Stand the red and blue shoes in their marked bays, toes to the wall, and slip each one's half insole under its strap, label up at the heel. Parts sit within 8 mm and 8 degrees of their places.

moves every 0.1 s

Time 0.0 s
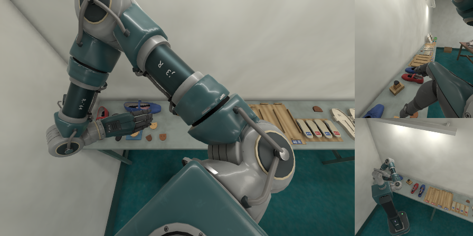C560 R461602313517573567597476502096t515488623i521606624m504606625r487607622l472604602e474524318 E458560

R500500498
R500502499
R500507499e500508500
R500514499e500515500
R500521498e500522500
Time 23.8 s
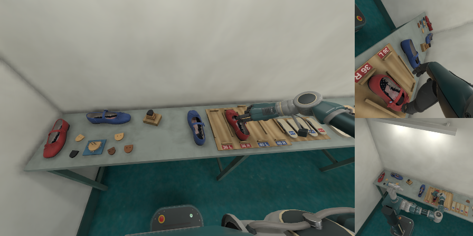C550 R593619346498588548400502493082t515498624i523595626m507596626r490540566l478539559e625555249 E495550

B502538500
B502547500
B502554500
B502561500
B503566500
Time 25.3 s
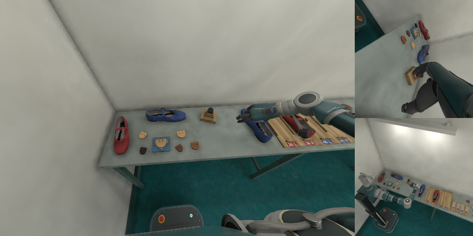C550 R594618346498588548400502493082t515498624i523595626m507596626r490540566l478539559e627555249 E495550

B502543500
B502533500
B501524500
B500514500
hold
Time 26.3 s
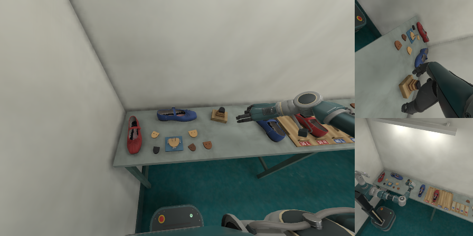C550 R594619346498588548400502493082t515498624i523595626m507596626r490540566l478539559e626555249 E495550

hold
hold
R486499500499500500500
R472499501497499500500
R455499502496498499500
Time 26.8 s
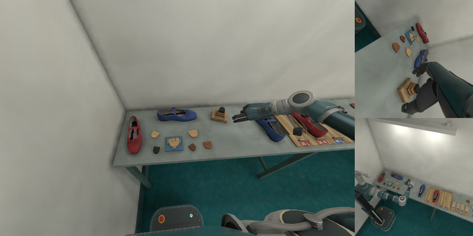C550 R587619347498589546400502492082t515498624i523595626m507596626r490540566l478539559e626557251 E495550

R446499502495498499500
R440500502495498499500
R440500502494498500500
R441500503494498500500
R441499503494498499500
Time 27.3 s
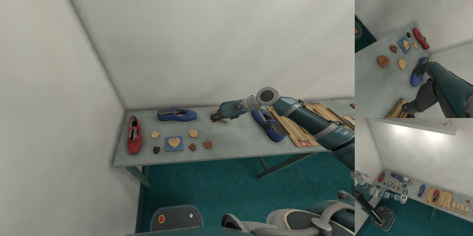C550 R559619348498593537401502489082t515498624i523595626m507596626r490540566l478539559e622570263 E495550

R440499502495498499500e480522535
R440499502495498499500e477519537
R440499502495498500500
R440500503494498500500
R441500503494499499500
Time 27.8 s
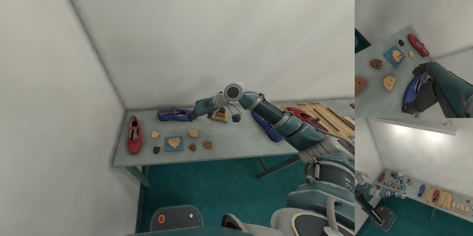C550 R529619349498596527401502485082t515498624i523595626m507596626r490540566l478539559e609581282 E495550

R441500502495499499500
R440499502495498500500
R440499502495498500500
R441500503494498499500e456504534
R441500503495498499500
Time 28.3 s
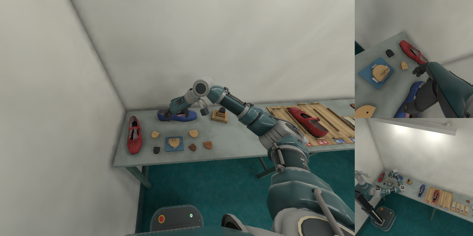C550 R500619350499598517402502482082t515498624i523595626m507596626r490540566l478539559e589586299 E495550

R441500503495498499500
R440499502495498500500
R440499502495498500500
R441500503495498500500
R441500502495499499500
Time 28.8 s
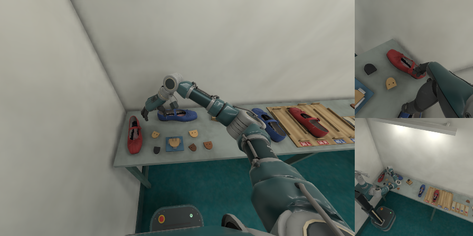C550 R471620352500600508402501479082t515498624i523595626m507596626r490540566l478539559e563586312 E495550

R441500503495499500500
R440499502495498500500
R441501503495498500500e438486506
R445508502495498499500e439485501
R453515502496499499500e446483498
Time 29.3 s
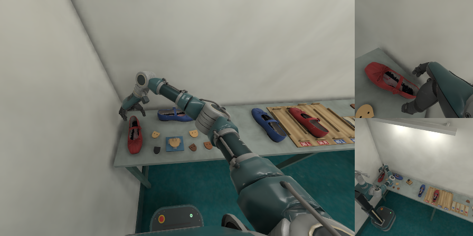C550 R445621353501600499403501476082t515498624i523595626m507596626r490540566l478539559e533581315 E495550

R470522501e465489497
R488521501e485495498
R500515500501500501500e498501499
R501506499
hold
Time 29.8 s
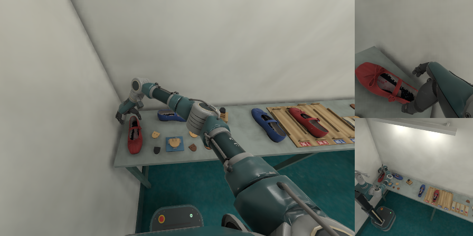C550 R438629353501600497403500475082t515498624i523595626m507596626r490540566l478539559e524578314 E495550

hold
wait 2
R501499499
R502499499
hold
hold
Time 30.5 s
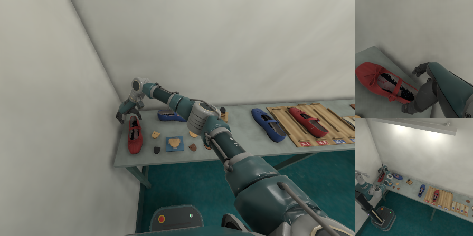C550 R438629353501600497403500475082t515498624i523595626m507596626r490540566l478539559e525578315 E495550

hold
R500512498500501500500e499500500
R500525498e498501499
R500535498500502500500e496505498
R499536498
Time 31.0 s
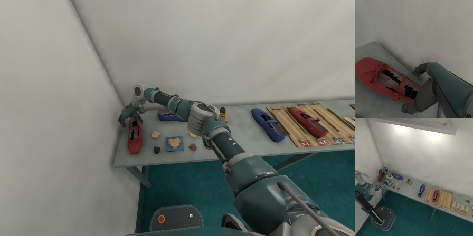C550 R438637353501600497403500477082t515498624i523595626m507596626r490540566l478539559e525579314 E495550

R499532498500501500500
R499524498
R499513498
hold
R501500499
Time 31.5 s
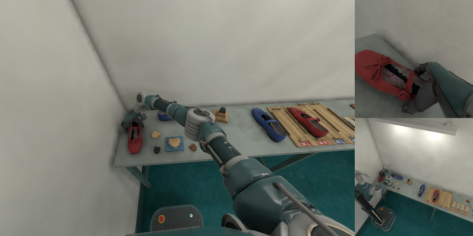C550 R438648352501600497403500477082t515498624i523595626m507596626r490540566l478539559e522584312 E495550

hold
hold
Rt500505500i500496500m500496500
hold
Rt500505500i500496500m500496500
Rt500505500i500496500m500496500
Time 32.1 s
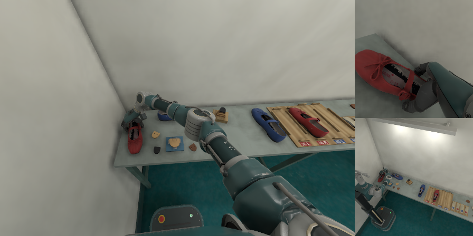C550 R438648353501600497403500477073t515503624i523591626m507592626r490540566l478539559e522584312 E495550

Rt500505500i500496500m500495500
Rt500505500i500496500m500495500
Rt500504500i500496500m500495500
Rt500504500i500496500m500495500
Rt500504500i500496500m500495500
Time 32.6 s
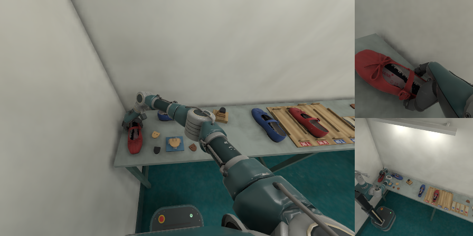C550 R438648353501600497403500477060t515510624i523585626m506584626r490540566l478539559e522583312 E495550

Rt500499500i500496500m500494500
Rt500507500i500497500m500496499
Rt501525496i499490499m500490497r500500498l501500498
Rt503541490i499483498m499483495r500500497
Rt504543488i499480497m499480494l501500497
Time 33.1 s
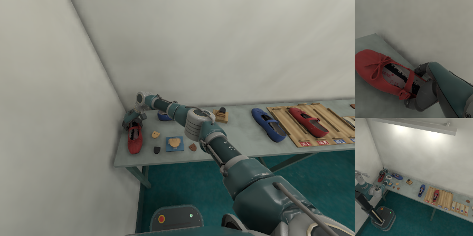C550 R438648353501600497403500477055t515512624i523583625m507582625r490540564l479539558e522584312 E495550

Rt504544487i499477496m499477494r500500497
Rr500500497l500500498
Rr500500497l500500498
R500498499r500500497l500500498
R500492499
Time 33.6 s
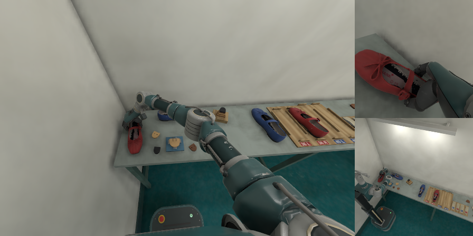C550 R438647353501600497403500477054t515512625i524582625m506581625r491540560l479540554e522583312 E495550

R500484498r500501497l500501498
R500473498e508485507
R500463498e509476510
R500451499r499501499l500501498e509470511
R500445498e508470510
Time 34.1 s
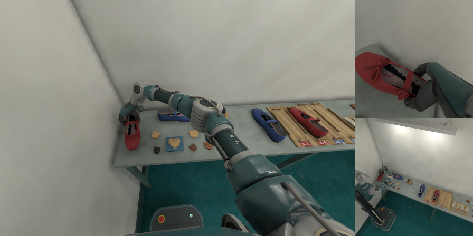C550 R438634353501600497403500477054t515512625i524582625m506581625r490541557l479541552e527575316 E495550

R500443498e506471508
R500447498t505544486r500501499e503472506
R500457499
R500469498
R500484498
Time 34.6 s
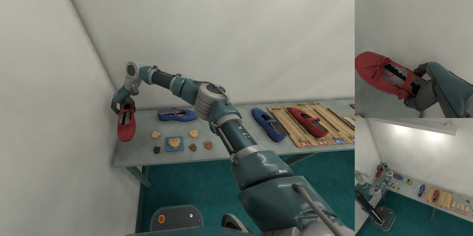C550 R438609352501600497403500477054t515513624i524583625m506581625r490542556l478541551e529563319 E495550

R500493499
R500499499
hold
hold
hold
B500499500
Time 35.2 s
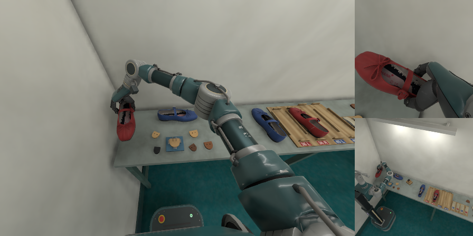C550 R438609352501600497403500478054t515513625i524583625m506581625r490542556l478541551e529562319 E495550

B499494500
B498484500
B496471499
B494460499
B492451499
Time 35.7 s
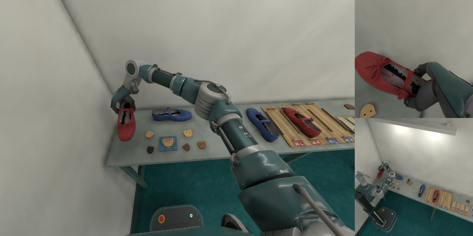C550 R439609352501600497403500478054t515513625i524583625m506581625r490542556l478541551e528562319 E495550

B492445499
B491442499
B491441499
B492444499
B493448499
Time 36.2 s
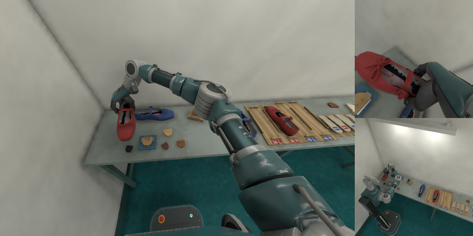C550 R438609353501600497403500478054t515513625i524583625m506581625r490542556l478541551e526562319 E495550

B494456499
B495465499
B497477499
B498489500
hold
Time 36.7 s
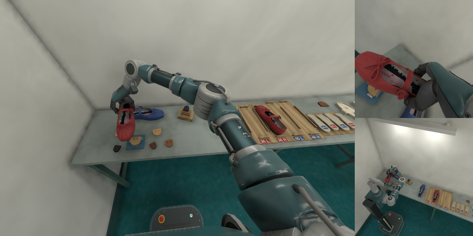C550 R437609353501600497403500478054t515513625i524583625m506581625r490542556l478541551e528562319 E495550

hold
hold
hold
hold
hold
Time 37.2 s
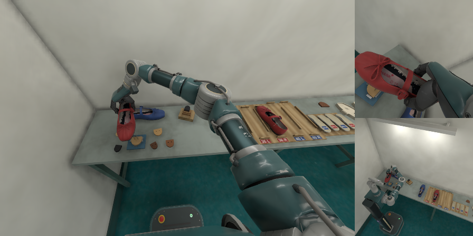C550 R438609352501600497403500478054t515513625i524583625m506581625r490542556l478541551e529562319 E495550

hold
hold
R509499499500505500500
R520500499500510500500
R533500500500515500500
R538500499499518500500
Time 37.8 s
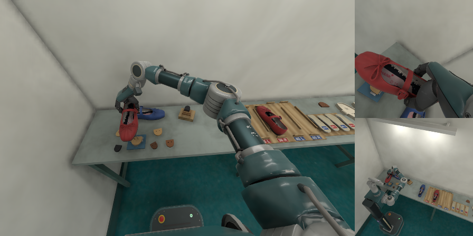C550 R443609353501600497401500486054t515513625i524583625m506581625r490542556l478541551e540562320 E495550

R541501499499520500500e554495498
R542501499499521500500
R542500500500521500500
R541500500500521500500
R540501499499521500500
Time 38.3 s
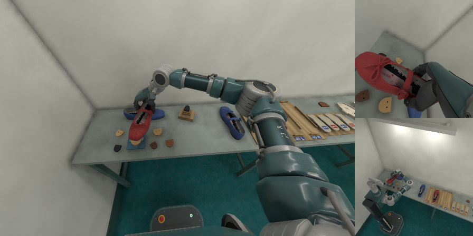C550 R465609353499600497403500525054t515513625i524583625m506581625r490542556l478541551e565559318 E495550

R541501499499521499500
R541501500499521499500e537492486
R541501500500521500500e537492484
R541501500500521500500
R541501499499520500500
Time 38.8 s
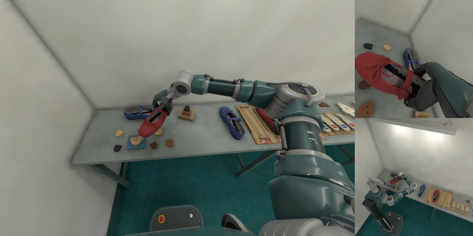C550 R486610354498600498418500558054t515513625i524583625m506581625r490542556l478541551e584556310 E495550

R541500500499520500500
R540501500499521500500
R541501500500521499500
R540501499500521499500e524498481
R541501499500521500500e524498479
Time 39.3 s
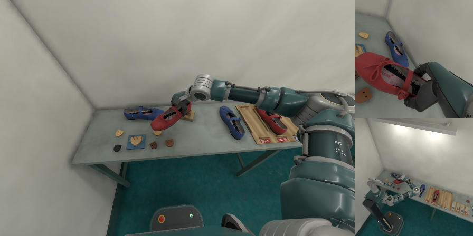C550 R507611354497600498444500583054t515513625i524583625m506581625r490542556l478541551e598555301 E495550

R541500500500521500500e523498479
R541501500500521500500
R541501500500521500500
R541500500500521500500
R538501500500519500500
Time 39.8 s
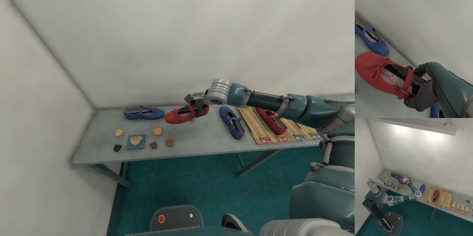C550 R528611355496600500478499597054t515513625i524583625m506581625r490542556l478541551e608556290 E495550

R524500499500512500500
hold
hold
hold
R499499499500500500500
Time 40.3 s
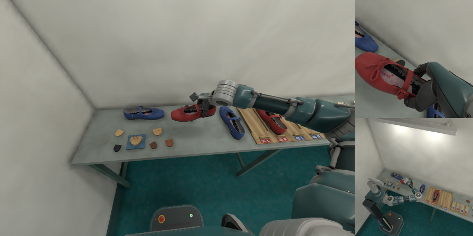C550 R534611355496600500488499599054t515513625i524583625m506581625r490542556l478541551e611556288 E495550

R502499499500502500500
R516500499500508501500
R531500499500516501500
R541501499500520501500t503544486i498477496m500478494r500501500e513497481
R541501499500521501500
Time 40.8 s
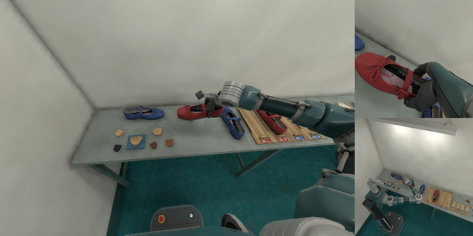C550 R545612355495600501506500600054t515513625i524583625m507581625r490543556l478541551e614556283 E495550

R540500500500521501500
R540500500500521501500
R541500500501521500500
R541501500501521500500
R541501500500521501500
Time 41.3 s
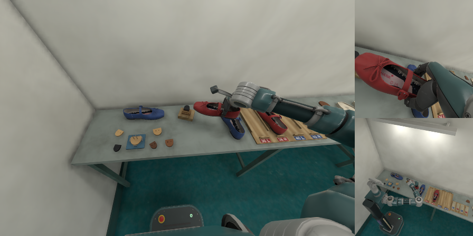C550 R563612356495600503538499593054t514513624i524582625m507581625r490543556l478541551e619556275 E495550

R541500500500521501500e506496488
R541500500500521501500
R541500500501521501500
R541501499501521501500
R541500500501521500500
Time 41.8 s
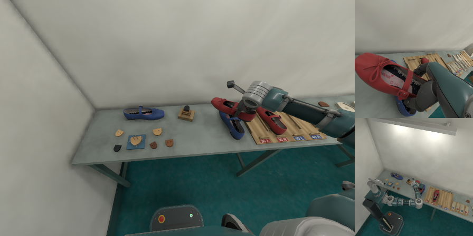C550 R586614357494600506571500570054t514513624i524582625m507581625r490543556l478541551e621555269 E495550

R540500500500521500500
R540501500500521501500t505544486
R541500499501521501500
R541500499501521501500
R541500500501520501500
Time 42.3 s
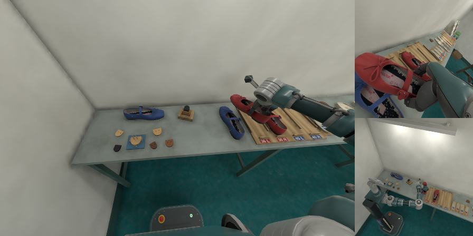C550 R607615357496600509592501540054t515513624i524583625m507581625r490543556l478541551e622556267 E495550

R540503500501520501500
R537512500501519500500
R532523500500517500500e496503510
R521535500500512500500e495505511
R510541500
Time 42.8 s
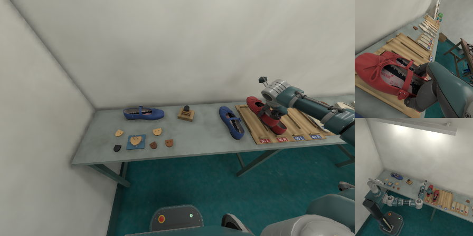C550 R624622358497599510599502513054t515513624i524583625m507581625r490543556l478541551e620557270 E495550

R502539498501502500500t506543486m498478494
R500529498
R499515499
hold
hold
